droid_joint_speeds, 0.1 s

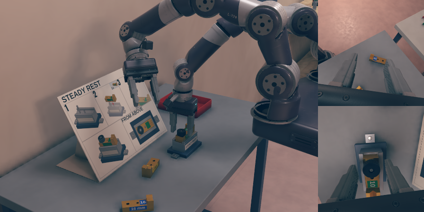R joints -46 50 23 62 0 44 120, 406 173 91, 0 0 -100, 96 28 0, 52. L joints 17 17 44 62 147 -91 140, 354 406 294, -61 38 -70, 54 84 -1, 52. Torso joints 800. Base. Camera -399 1196 756, 61 -68 -40, -75 -66 0

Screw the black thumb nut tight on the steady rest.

[0.07, -0.75, 0.34, 0.65, 0.01, -0.65, 0.23, 0.44, 0.00, -0.01, 0.00, 0.01, 0.00, 0.00, 0.00, 0.45, 0.000, 0.000, 0.000, 0.00]
